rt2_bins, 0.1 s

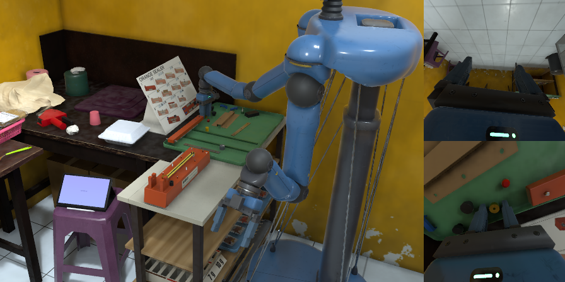R 590 -526 20, 1 0 -100, 44 90 0, 34. L 227 544 139, 23 52 -82, -91 41 0, 94. Base. Camera 44 1523 932, 21 -87 -45, -97 -25 2

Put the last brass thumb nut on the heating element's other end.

0 128 128 128 128 128 128 250 128 128 128 128 128 128 0 128 128 128
